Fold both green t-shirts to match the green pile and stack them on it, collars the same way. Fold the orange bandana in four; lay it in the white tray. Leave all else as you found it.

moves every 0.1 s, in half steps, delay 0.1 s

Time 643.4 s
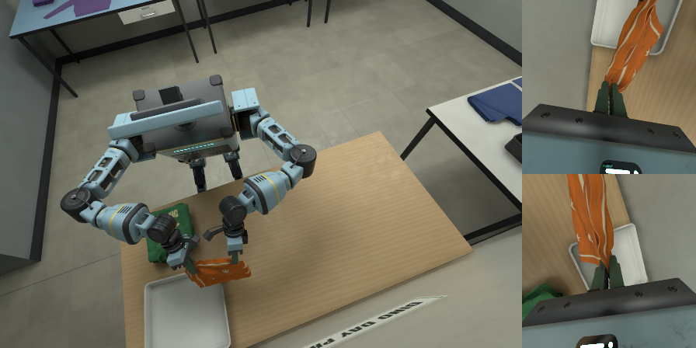C561 R423728276530582451511446417005e331682323 L460720283492582443478554581004e521687364

B504463503
B503464503
B503465503
B503467503
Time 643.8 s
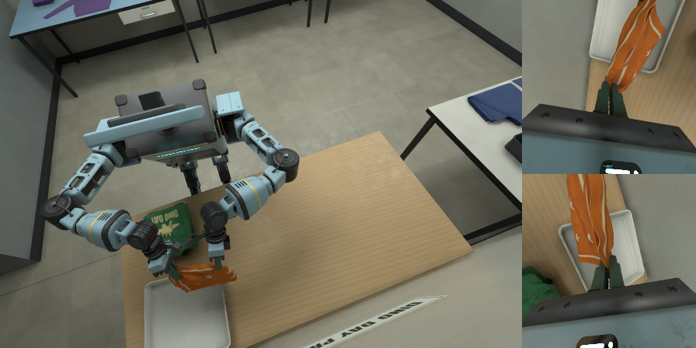C561 R408728270531582451511446417005e317682318 L444720278492582443477554581004e506687360

B504468503
B503469503
B503470503
B503472503
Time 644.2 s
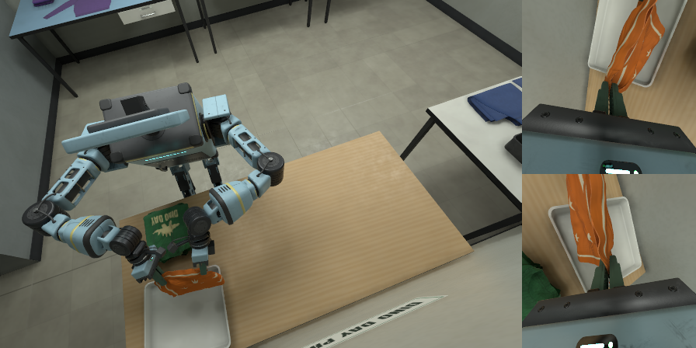C561 R397728267531582451512446417005e305682313 L434720275493582443476554581004e494687357

B503473503
B502475502
B502477502
B502480502
